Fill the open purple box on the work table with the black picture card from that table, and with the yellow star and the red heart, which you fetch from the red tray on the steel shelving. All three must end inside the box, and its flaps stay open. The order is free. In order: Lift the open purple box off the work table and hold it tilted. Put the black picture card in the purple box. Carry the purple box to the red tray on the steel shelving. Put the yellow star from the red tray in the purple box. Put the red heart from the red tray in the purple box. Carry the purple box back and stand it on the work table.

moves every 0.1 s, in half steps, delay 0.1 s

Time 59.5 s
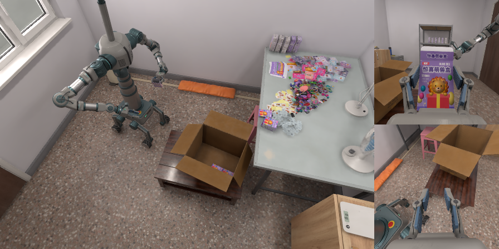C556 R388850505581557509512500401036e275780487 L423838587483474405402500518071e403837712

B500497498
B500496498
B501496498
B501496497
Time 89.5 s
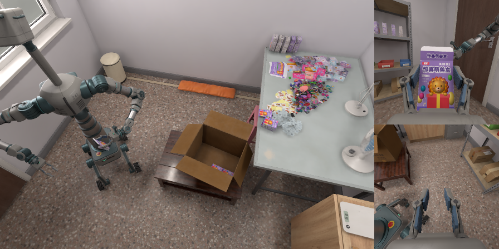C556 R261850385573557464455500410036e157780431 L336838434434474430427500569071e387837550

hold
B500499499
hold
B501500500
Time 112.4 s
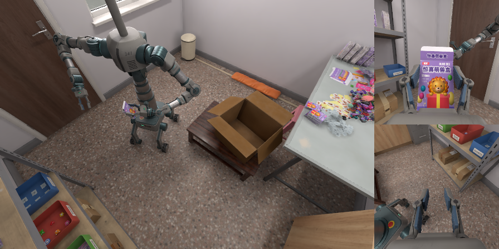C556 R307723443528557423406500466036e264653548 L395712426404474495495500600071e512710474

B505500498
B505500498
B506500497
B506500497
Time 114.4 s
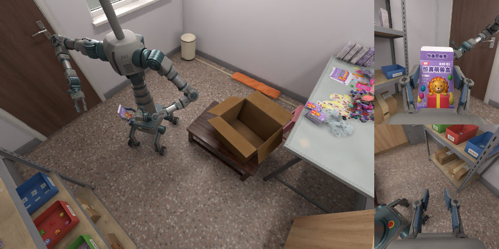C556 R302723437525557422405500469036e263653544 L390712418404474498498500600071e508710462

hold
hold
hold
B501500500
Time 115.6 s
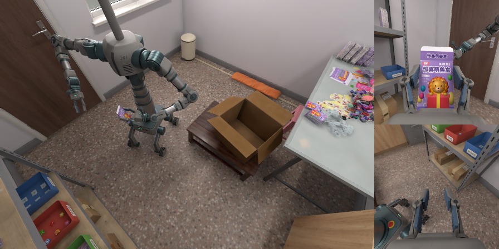C556 R301723436524557422405500470036e262653543 L388712416403474499499500600071e507710459

B504500498
B504500498
B504500498
B505500498
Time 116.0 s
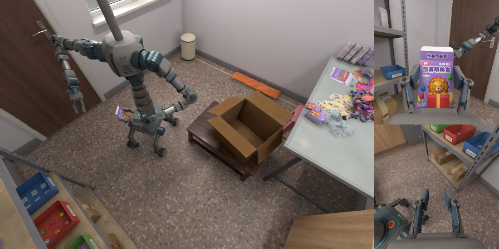C556 R300723435524557422404500471036e262653543 L387712415403474500500500600071e506710457

B505500497
B505500497
B505500497
B506500497
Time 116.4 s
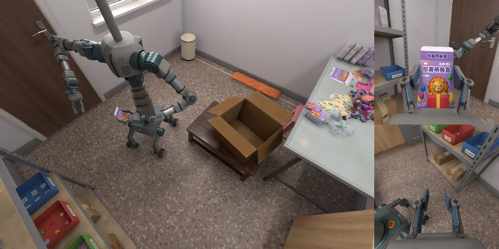C556 R299723434523557421404500472036e262653542 L386712413403474500500500600071e505710454

B506499497
B505499497
B505500497
B506500497
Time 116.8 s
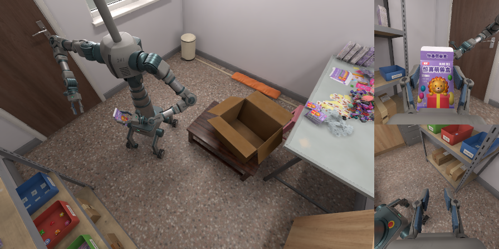C556 R297723432523557421404500472036e261653541 L384712411403474501501500600071e504710451

B506500497
B505500497
B505500497
B505500498
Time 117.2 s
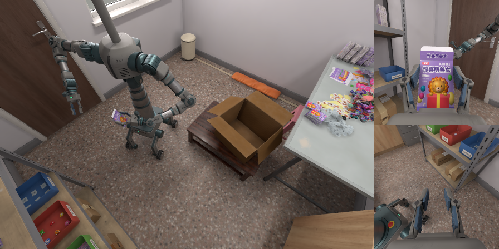C556 R296723431522557421404500473036e261653540 L382712408404474502502500600071e503710448

B505500498
B505500497
B504499497
B504499498
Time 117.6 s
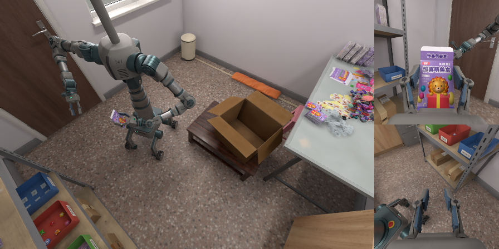C556 R295723430521557421403500474036e260653539 L381712406404474503503500600071e501710445

B504500498
B504500498
B503500498
B503500499
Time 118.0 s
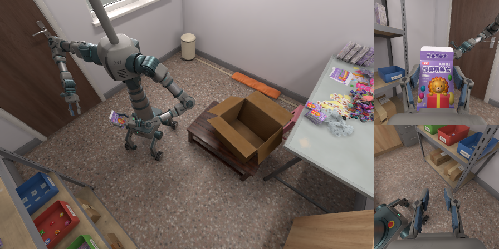C556 R294723429521557421403500475036e260653538 L380712405404474503504500600071e500710443

B502500499
B502500499
B502500499
hold
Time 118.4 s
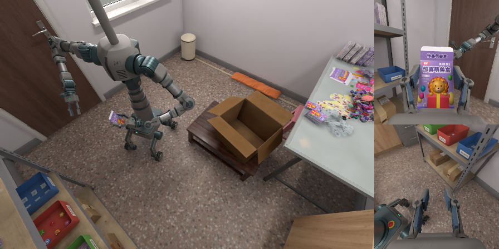C556 R293723429521557421403500475036e260653538 L379712404404474504504500600071e500710442

hold
B501500499
hold
hold
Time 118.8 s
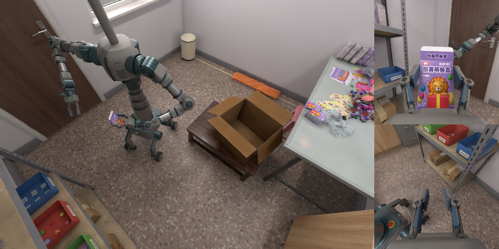C556 R293723428520557421403500475036e260653538 L379712404404474504504500600071e500710441

B501500500
B503500499
B504500498
B505500497
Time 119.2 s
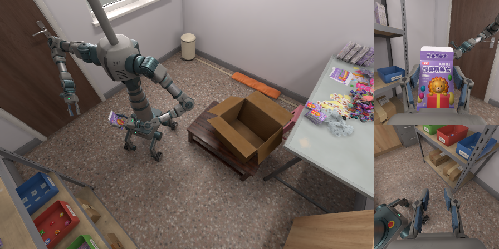C556 R292723428520557421403500475036e260653537 L378712403404474504504500600071e499710440

B506500497
B507499496
B507499496
B508500496
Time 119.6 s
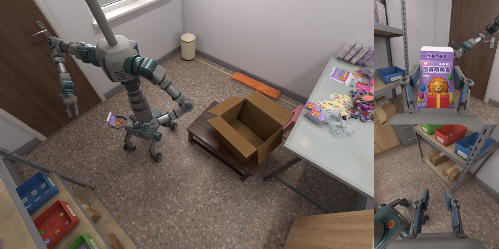C556 R291723426519557420403500476036e259653536 L376712401404474505505500600071e498710436

B509500495
B510500494
B511499494
B512499494
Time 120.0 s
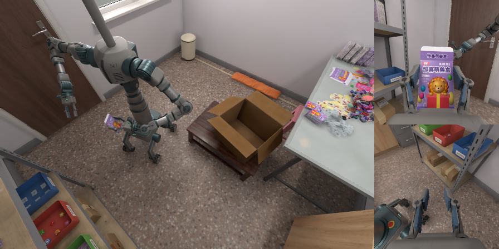C556 R288723424518557420402500478036e258653534 L373712397404474507507500600071e495710431

B513499493
B514500493
B514500493
B514500492
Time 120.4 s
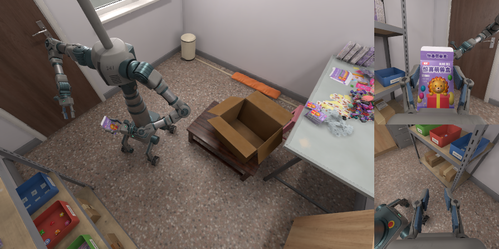C556 R284723421516557420402500480036e257653532 L369712392404474509509500600071e492710423

B515499492
B516499492
B516499491
B516499491
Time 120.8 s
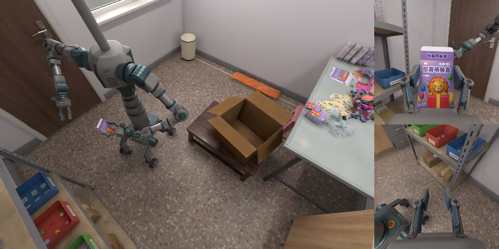C556 R280723418514557419402500482036e255653529 L364712387404474511512500599071e487710415

B517499491
B518499491
B518500490
B517500490
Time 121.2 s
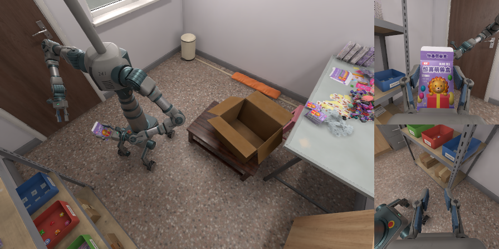C556 R275723414512557419401500485036e254653526 L358712381404474514514500599071e482710405

B518499491
B518499491
B518499490
B518499490
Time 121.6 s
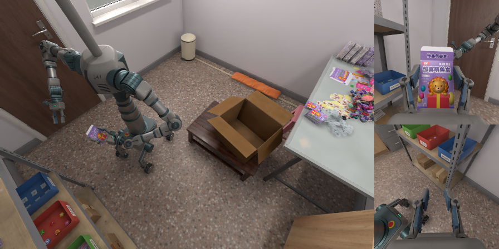C556 R270723410510557419401500488036e252653523 L352712375405474517517500599071e477710396

B518499491
B517499491
B517499491
B517499491
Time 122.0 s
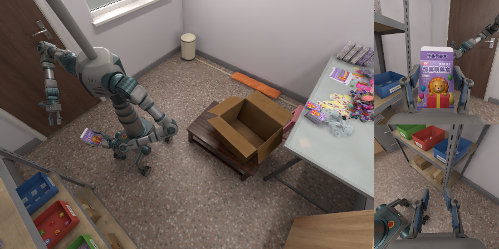C556 R265723407508557418400500491036e250653520 L346712369405474519520500598071e471710387

B517500491
B516500491
B515499491
B515499492
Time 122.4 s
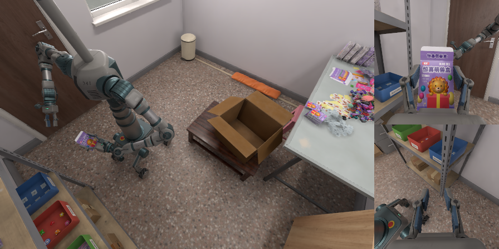C556 R260723404505557418400500494036e248653518 L340712364406474522523500597071e466710378

B515499492
B514499492
B514499493
B513500494
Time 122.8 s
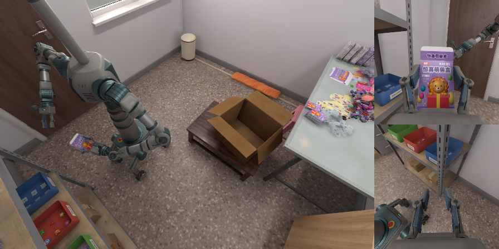C556 R256723401503557418400500496036e246653515 L335712360406474524525500597071e461710371

B512500494
B511500494
B510500494
B509499495
